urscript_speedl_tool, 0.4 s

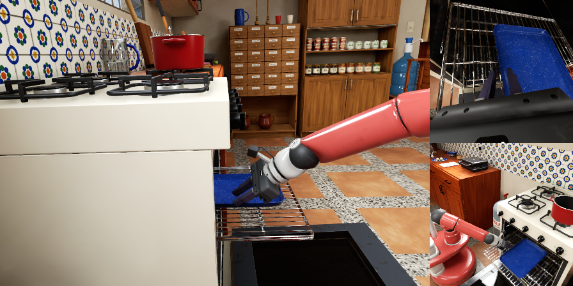R 49 377 750, -71 64 29, 3 -39 92, 25. Camera 968, -1 28 96, 100 4 0

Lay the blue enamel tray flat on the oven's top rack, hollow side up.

speedl(in_tool([-0.053, -0.001, -0.186, -0.01, 0.00, 0.00]), a=5)
rq_move(74)
